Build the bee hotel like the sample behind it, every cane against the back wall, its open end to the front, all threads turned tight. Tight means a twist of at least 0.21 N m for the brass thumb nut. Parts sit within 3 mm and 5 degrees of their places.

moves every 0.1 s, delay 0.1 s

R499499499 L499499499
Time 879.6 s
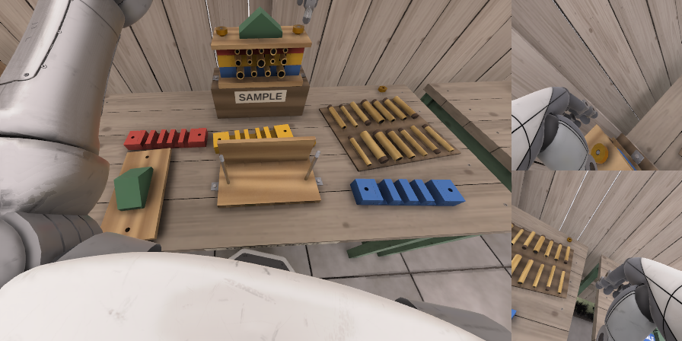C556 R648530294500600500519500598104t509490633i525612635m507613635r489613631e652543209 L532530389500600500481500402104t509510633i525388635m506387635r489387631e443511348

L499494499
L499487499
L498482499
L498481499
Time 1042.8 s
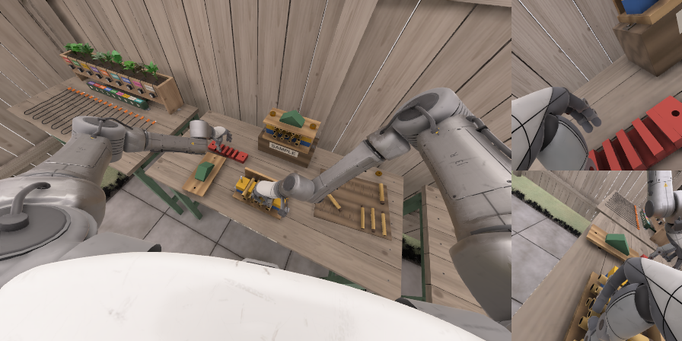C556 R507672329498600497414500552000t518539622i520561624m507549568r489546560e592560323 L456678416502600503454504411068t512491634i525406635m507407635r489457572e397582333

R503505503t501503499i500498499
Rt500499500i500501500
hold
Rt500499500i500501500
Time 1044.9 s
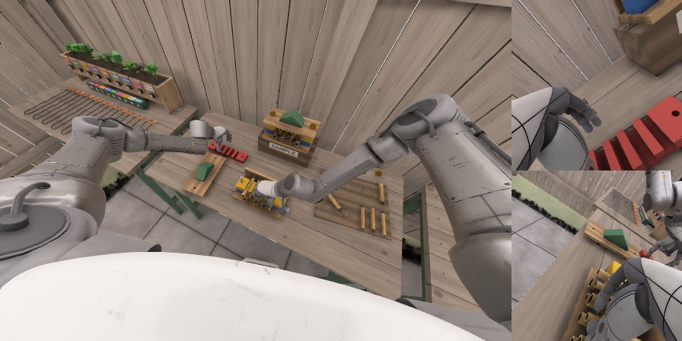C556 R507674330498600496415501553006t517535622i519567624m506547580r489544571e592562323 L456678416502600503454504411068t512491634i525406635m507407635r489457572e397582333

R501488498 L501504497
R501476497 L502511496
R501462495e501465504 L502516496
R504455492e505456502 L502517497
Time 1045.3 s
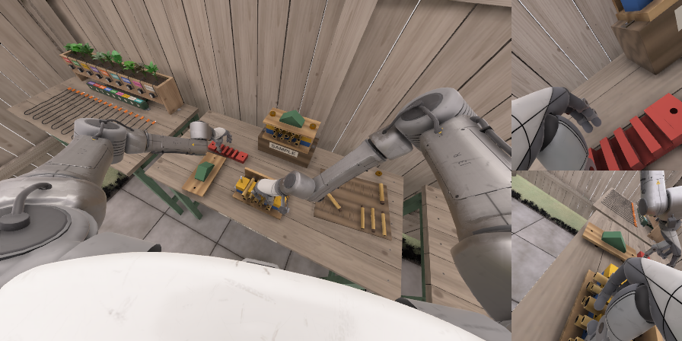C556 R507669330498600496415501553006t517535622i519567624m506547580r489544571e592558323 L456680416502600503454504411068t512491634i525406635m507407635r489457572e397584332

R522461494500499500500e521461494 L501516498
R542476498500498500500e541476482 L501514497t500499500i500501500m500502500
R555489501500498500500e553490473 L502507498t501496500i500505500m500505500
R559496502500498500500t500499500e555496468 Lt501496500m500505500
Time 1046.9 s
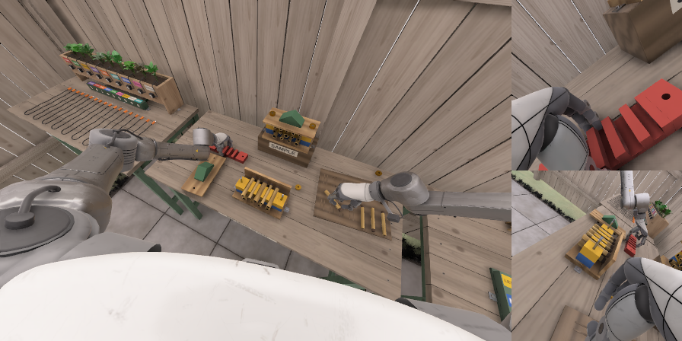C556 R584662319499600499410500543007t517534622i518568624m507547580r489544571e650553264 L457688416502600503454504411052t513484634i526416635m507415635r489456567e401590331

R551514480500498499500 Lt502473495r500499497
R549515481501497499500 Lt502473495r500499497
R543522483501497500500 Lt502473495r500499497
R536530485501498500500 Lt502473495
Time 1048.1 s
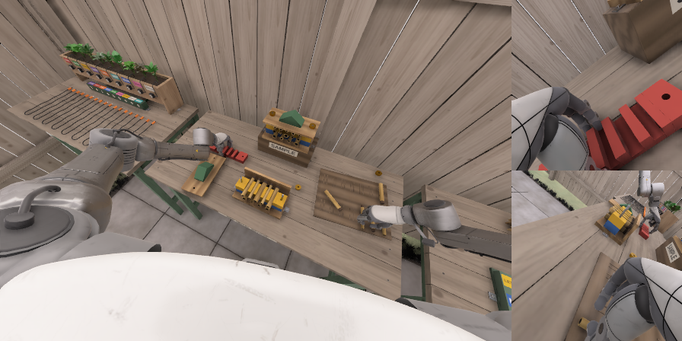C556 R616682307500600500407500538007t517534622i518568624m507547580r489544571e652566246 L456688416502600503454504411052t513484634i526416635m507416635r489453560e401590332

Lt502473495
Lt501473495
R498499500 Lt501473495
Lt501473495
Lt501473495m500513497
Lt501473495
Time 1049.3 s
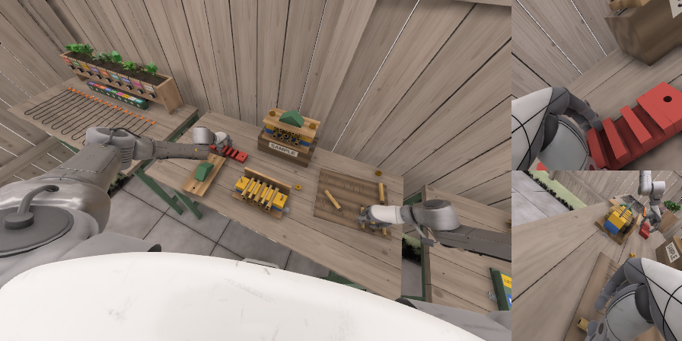C556 R616682307500600500407500538007t517534622i518568624m507547580r489544571e652566246 L456685415502600503454504411052t513484634i526416635m507416635r489453560e399588332

L509451484t501474494i498508498m500516495
L517456473t501474494
L524467462t500476494i499500500m500520494e487484497
L528478456t500478495i500497501m500522494e491493496
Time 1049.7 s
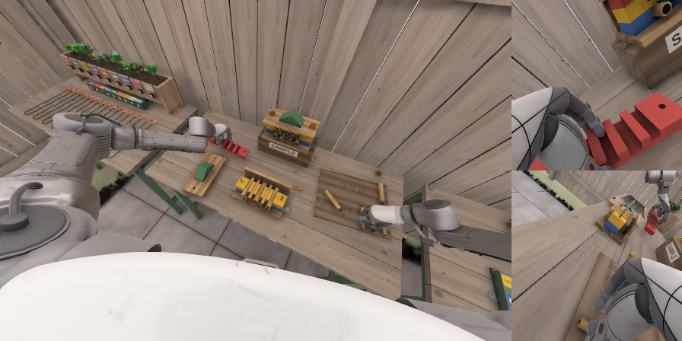C556 R616682307500600500407500538007t517534622i518568624m507547580r489544571e652566246 L460667410502600504455504411044t514480634i525427633m507412636r489453560e390577331

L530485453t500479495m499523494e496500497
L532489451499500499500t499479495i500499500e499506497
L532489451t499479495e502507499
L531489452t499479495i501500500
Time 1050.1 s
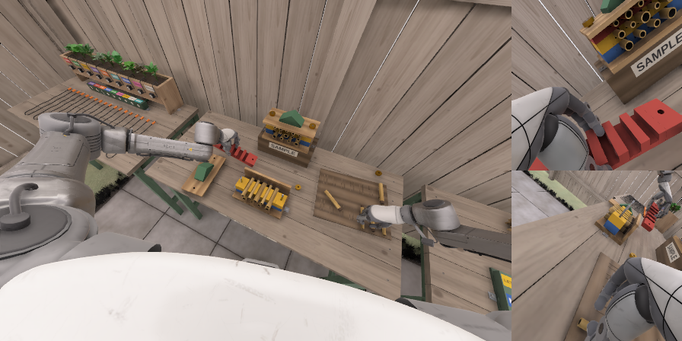C556 R616682308500600500407500538007t517534622i518568624m507547580r489544571e652567246 L473660391502600504455504411045t514479634i524425634m506411636r489453560e387576329

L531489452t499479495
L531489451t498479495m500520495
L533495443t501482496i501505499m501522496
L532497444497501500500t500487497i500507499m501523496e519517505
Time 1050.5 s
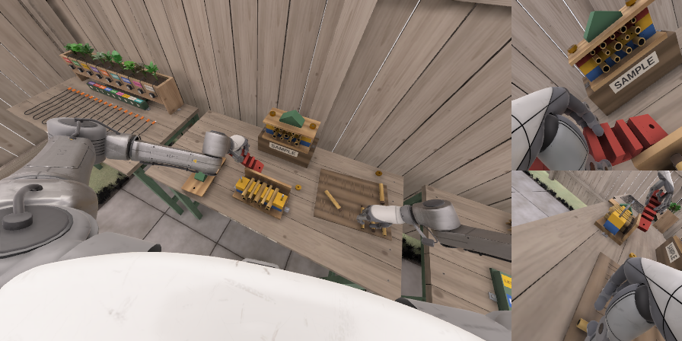C556 R616682307500600500407500538007t517534622i518568624m507547580r489544571e652567246 L486653373503600506455506411035t516469632i524425634m505410635r489453560e389580329

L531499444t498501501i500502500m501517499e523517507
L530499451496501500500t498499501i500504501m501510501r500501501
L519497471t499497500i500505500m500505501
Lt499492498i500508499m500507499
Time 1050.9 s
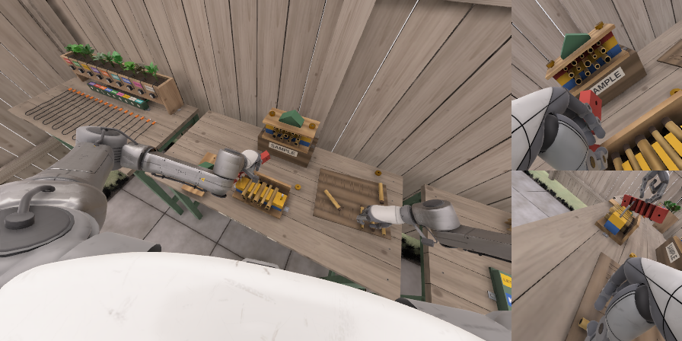C556 R616682308500600500407500538007t517534622i518568624m507547580r489544571e652567247 L498651353503600504455505411014t517460630i525430634m506431633r489453561e397588331

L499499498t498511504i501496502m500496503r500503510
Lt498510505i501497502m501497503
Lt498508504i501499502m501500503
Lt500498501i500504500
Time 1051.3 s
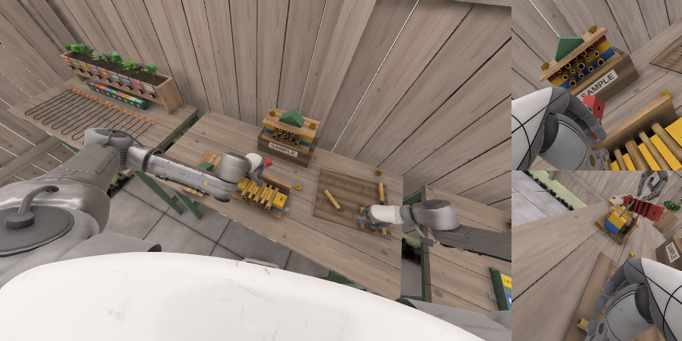C556 R616682308500600500407500538007t517534622i518568624m507547580r489544571e652567247 L500651349503600503455504411016t516464633i525431635m506432635r489457568e399589331

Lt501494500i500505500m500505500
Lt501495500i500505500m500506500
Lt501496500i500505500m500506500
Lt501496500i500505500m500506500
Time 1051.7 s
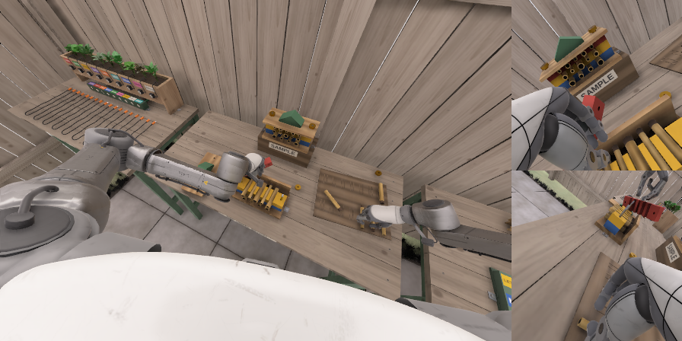C556 R616682308500600500407500538007t517534622i518568624m507547580r489544571e652567247 L500651350503600502455504411008t517461634i526436636m507437636r489457571e398589331

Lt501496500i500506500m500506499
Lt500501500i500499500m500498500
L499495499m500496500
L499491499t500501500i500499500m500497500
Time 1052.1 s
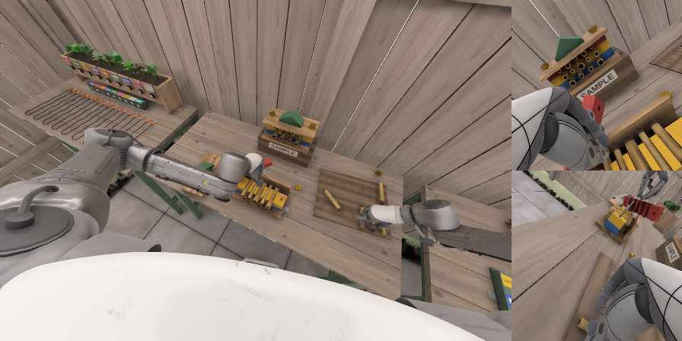C556 R616682308500600500407500538007t517534622i518568624m507547580r489544571e652567247 L500651350503600502455504411000t517457634i526442636m507443635r489457571e399589331

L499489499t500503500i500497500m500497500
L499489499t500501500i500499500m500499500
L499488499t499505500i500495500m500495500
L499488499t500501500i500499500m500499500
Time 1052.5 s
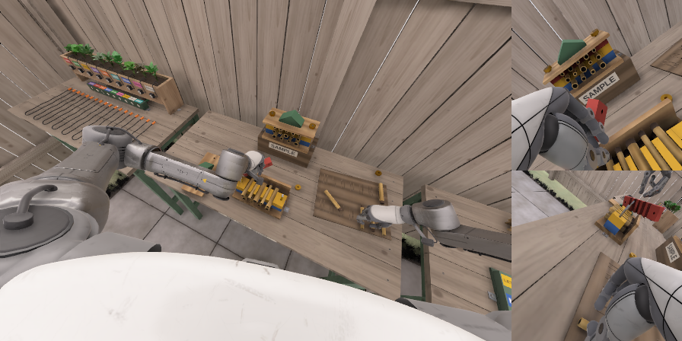C556 R616682308500600500407500538007t517534622i518568624m507547580r489544571e652567247 L500647349503600503455504411006t517460634i526439635m507438635r489457571e398588332

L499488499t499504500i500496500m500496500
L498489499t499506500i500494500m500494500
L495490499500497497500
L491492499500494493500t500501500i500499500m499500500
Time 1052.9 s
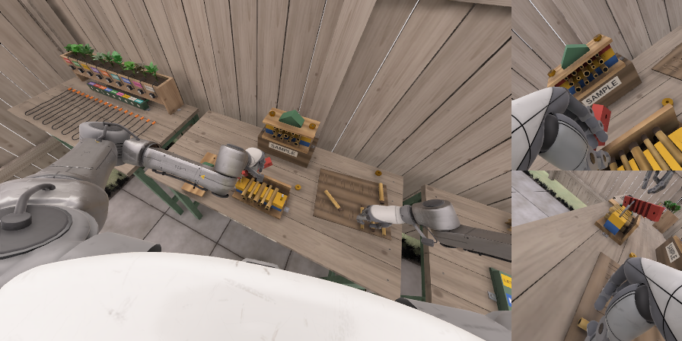C556 R616682308500600500407500538007t517534622i518568624m507547580r489544571e652567247 L500642349503600502455504411014t516464634i526434635m507434635r489457571e398585333

L487494498500490489500t500501500i500501500m500501500e480506484
L483496498500486485500t500499500i500501500m500501500e476509478
L482498499501485484500e474515472
L483500500502485483500t500501500i500499500m500498500e476520468
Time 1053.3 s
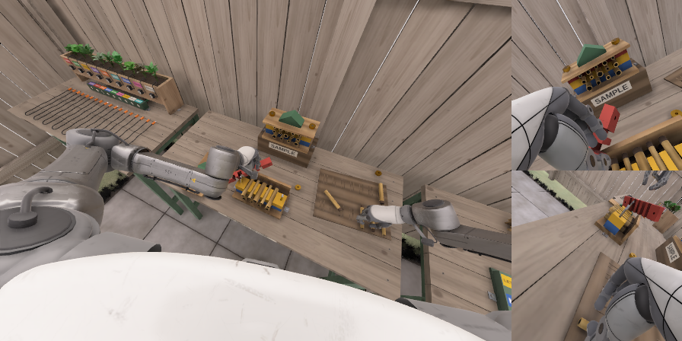C556 R616682308500600500407500538007t517534622i518568624m507547580r489544571e652567247 L496640349517598504468509406018t516467634i526433636m507433635r489457571e390587327

L486504502503485484500t500502500i500497500m500497500e481522469
L487508504504486485500t500501500i500499500m500499500e487522470
L489509504504487486500t499504500i500496500m500496500e490522471
L490510504504487487500t500501500i500499500m500499500e493522472
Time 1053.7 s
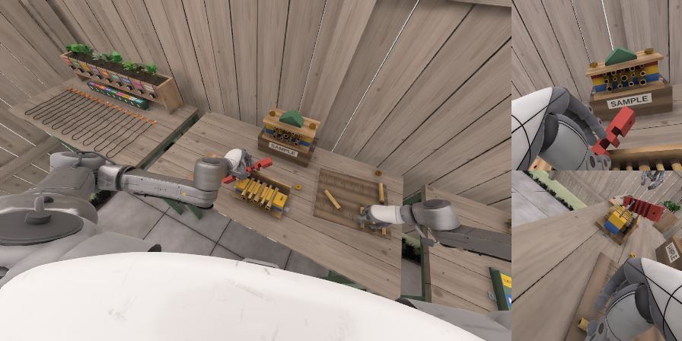C556 R616682308500600500407500538007t517534622i518568624m507547580r489544571e652567247 L492640351537592513491517402022t515468634i526430636m507430635r489457571e382595314

L491510504505487488500t499504500i500496500m500496500e496523473
L490510504506487488500t500501500i500499500m500499500e498523473
L490510503507487488500t499504500i500496500m500496500e500524473
L491510503507488488500t500501500i500499500m499500500
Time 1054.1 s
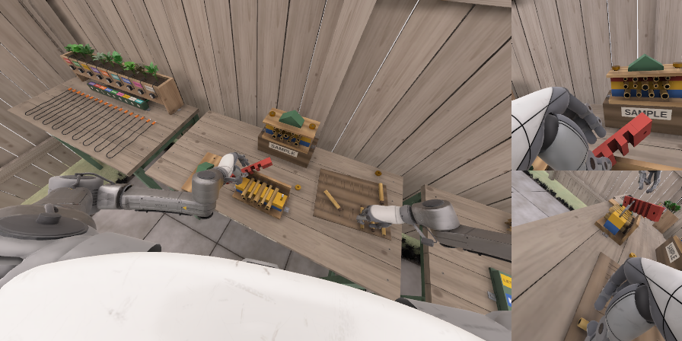C556 R616682308500600500407500538007t517534622i518568624m507547580r489544571e652567247 L488644354549583526513523404028t515471634i526427636m507427635r489457571e380605303

L492509503507489489500t499504500i500496500m500497500
L493508503506490491500t499506500i500494500m500494500
L495505501504493494500t499507500i500493500m500493500
Lm500495500
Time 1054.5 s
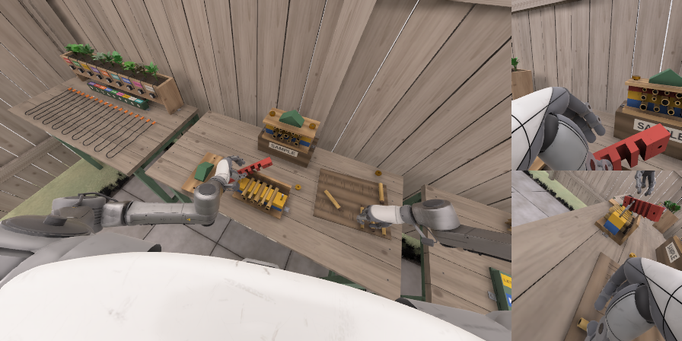C556 R616682308500600500407500538007t517534622i518568624m507547580r489544571e652567247 L485648356556572542532528410035t514475634i526424636m507424635r489457571e381613293

hold
hold
L503505502
L507510505500500501500
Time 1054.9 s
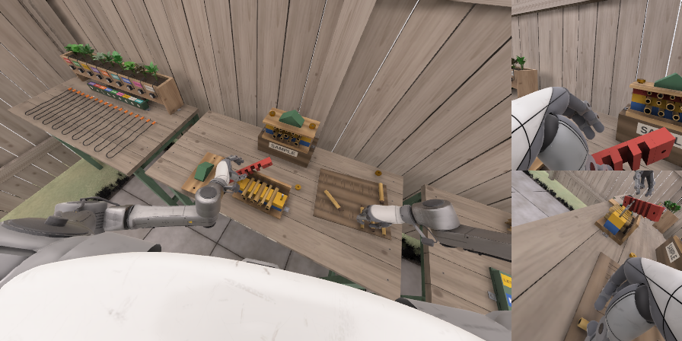C556 R616682308500600500407500538007t517534622i518568624m507547580r489544571e652567247 L485648356556570545535529411044t514480634i526419636m507419636r489457571e381615291

L510513507
L510513508e513506508
L509513508e513506508
L508511507e511505506
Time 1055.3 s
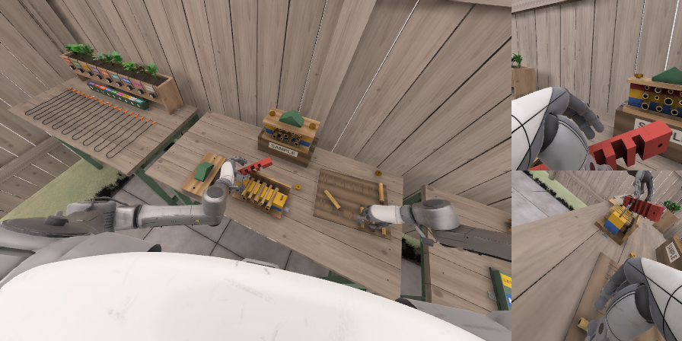C556 R616682308500600500407500538007t517534622i518568624m507547580r489544571e652567247 L489653359556570545535529411044t514480634i526419636m507419636r489457571e386618293

L505507504
hold
hold
Lt501496500i500502500m500502500
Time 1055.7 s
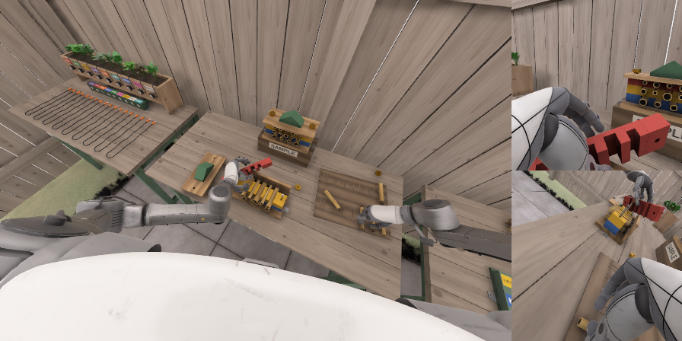C556 R616682308500600500407500538007t517534622i518568624m507547580r489544571e652567247 L491657361556570545535529411044t514480634i526419636m507419636r489457571e389619294

Lt501493500i500506500m500505500
Lm500505500
Lt501495500i500506500m500505500
Lt501496500i500506500m500505500
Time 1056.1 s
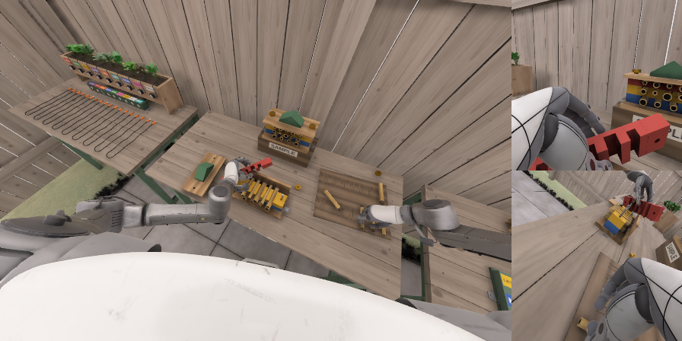C556 R616682308500600500407500538007t517534622i518568624m507547580r489544571e652567247 L491657361556570545535529411033t515473634i526424636m507424636r489457571e389619294

Lt501496500i500506500m500505500
Lt501496500i500506500m500505500
Lt501496500i500506500m500505500
Lt500501500i500501500m500505500
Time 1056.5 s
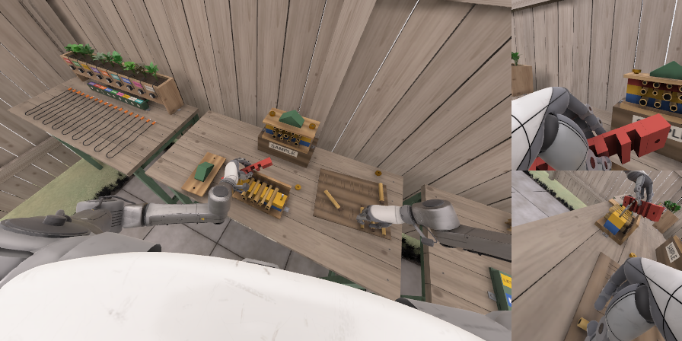C556 R616682308500600500407500538007t517534622i518568624m507547580r489544571e652567247 L491657361556570545535529411023t515470634i526430636m507429636r489457571e389619294

Lm500506500
Lt501489497i499506498m500504498r500500499
Lt503476493i498512496m500508496r500500497
Lt504468489i498515495m499511494
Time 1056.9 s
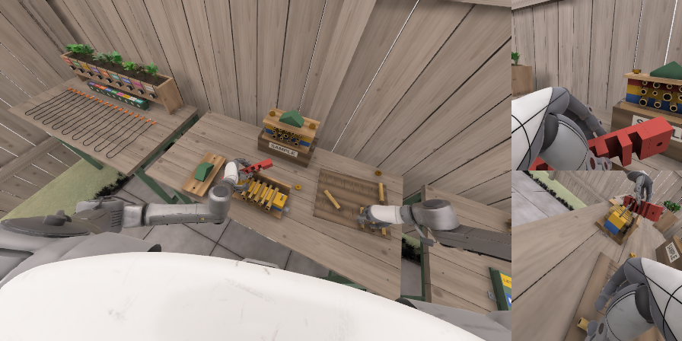C556 R616682308500600500407500538007t517534622i518568624m507547580r489544571e652567247 L491657361556570545535529411021t515470634i526433635m507432636r489457571e389619294

Lt503471489m499512494r500500497
Lt503471490i498515495m499513494r500500497
Lt503472490i497515495r500500497
Lt503472490r500500497
